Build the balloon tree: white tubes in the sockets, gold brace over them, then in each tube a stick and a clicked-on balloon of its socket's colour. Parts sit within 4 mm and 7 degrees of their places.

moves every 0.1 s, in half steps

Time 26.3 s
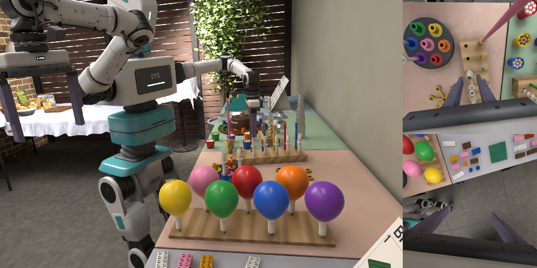C517 R413538405500600500444500417128e453482467 L552602571500600500501500600040e530518640

L501508498
L500504500
L500502500
hold
hold
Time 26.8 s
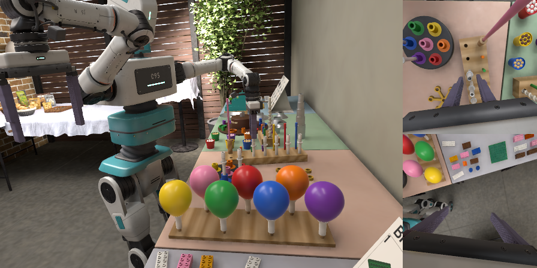C517 R413538405500600500444500417128e453482467 L553603571500600500501500600040e530519640

L500516500
L498534499
L500544500e504502495
L500542500498502499460
L501526498
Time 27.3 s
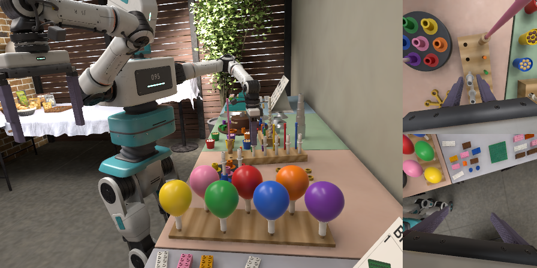C517 R413538405500600500444500417128e453482467 L552612570500600500502500600040e531520638

L500512500
hold
hold
hold
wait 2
L500488500
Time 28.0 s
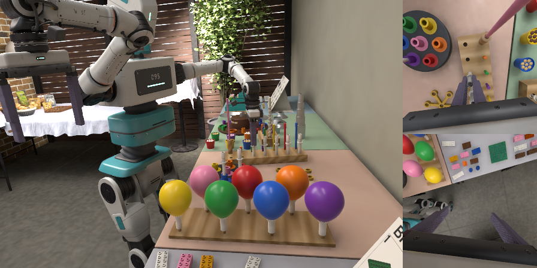C517 R413538405500600500444500417128e453482467 L552613571500600499502501600015e531520638

L500474500
L500460500
L499454497
L493458483500498500500
L482466466
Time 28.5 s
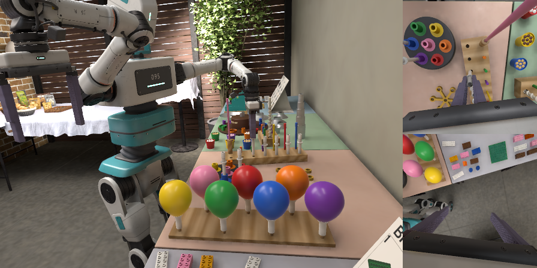C517 R413538405500600500444500417128e453482467 L551602568500600499501501600015e530518639

L471470442502498501500
L460472423500498500500
L453476413500496500500
L453480413e528474417
L455484413
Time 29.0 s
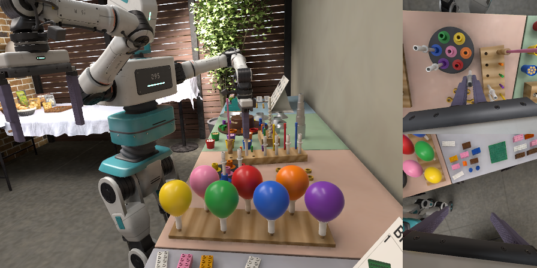C517 R413538405500600500444500417128e453482467 L541596549500600500499500600015e537513622

L459490421498496499500
L469500441
L481508462
L491516482
L497518495
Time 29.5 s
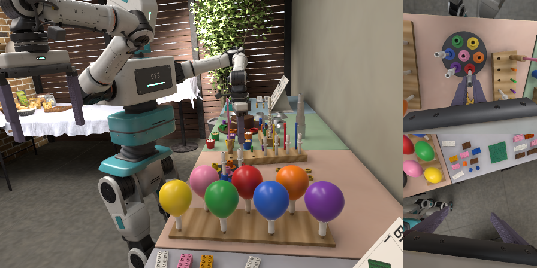C517 R413538405500600500444500417128e454482467 L534597535501600500497500600015e540511608

L500514500
L500510500
hold
hold
hold
L500508500
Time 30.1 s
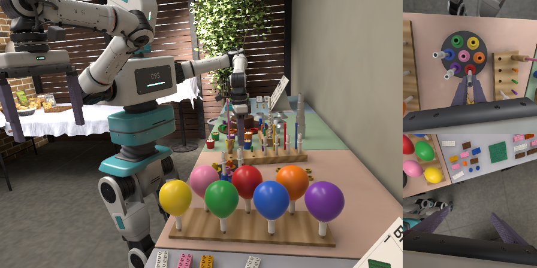C517 R413538405500600500444500417128e453482467 L534599535501600500497501600015e541512608

L500518500
L500526500499500502500
L500528500
L500530500
L499534502
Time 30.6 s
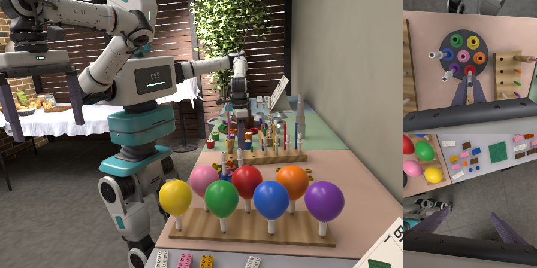C517 R412538405500600500444500417128e453482467 L534604535500600500497500600015e541515607

L499534504501500503500
L499528504
L499512502e500496494
L500500500500500500500e499490502
L500498500
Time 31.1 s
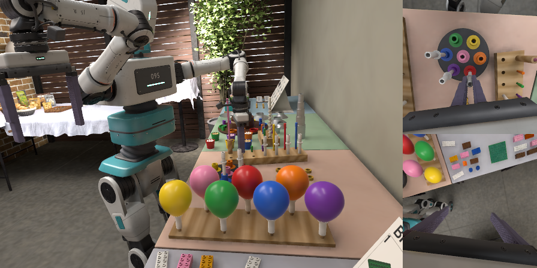C517 R412538405500600500444500417128e453482467 L534608535500600500497500600015e541516606

hold
hold
hold
L500498500500500500525
hold
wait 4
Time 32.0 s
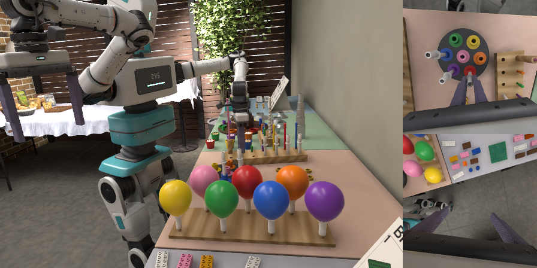C517 R413538405500600500444500417128e453482467 L534607535500600500497500600018e541516606

hold
hold
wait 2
L521498501
L543496504
L572490511
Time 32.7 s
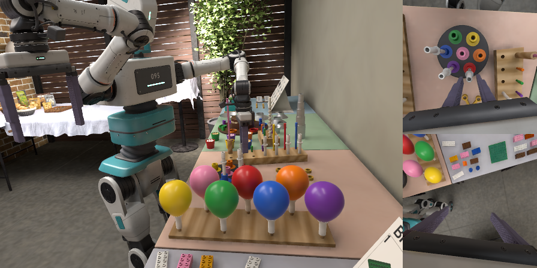C517 R413538405500600500444500417128e453482467 L538607536499600500497500600040e541516607

L592484522500502500500
L594480540500504500500
L588478559
L573478577501502498500
L557480589501502498500e482494568
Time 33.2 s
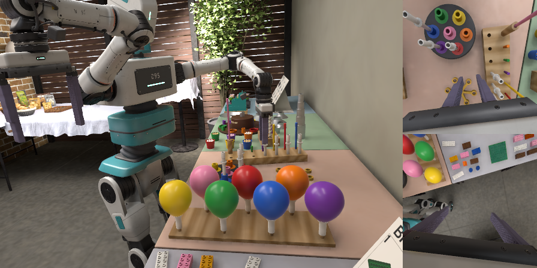C517 R413538405500600500444500417128e453482467 L562601548499600500499500600040e539516618

L535484596501502498500e475494576
L518490592501502498500
L505500573502502501500
L499508548502502501500
L496516524
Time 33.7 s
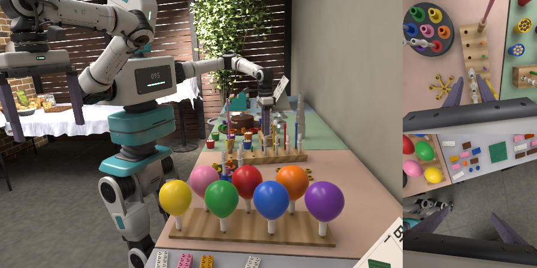C517 R413538405500600500444500417128e453482467 L567600569500600500501500600040e533517635

L499518508
L500514500
L501510498
hold
hold
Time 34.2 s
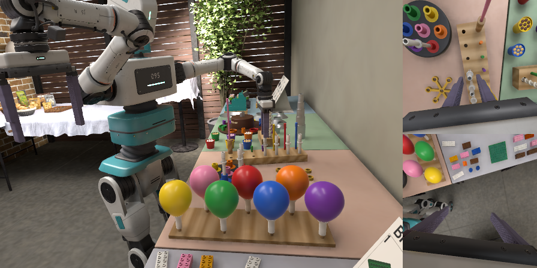C517 R413538405500600500444500417128e453482467 L566603570500600500501500600040e533518635

hold
L498518499
L498536499
L497544501
L500542500498500499460
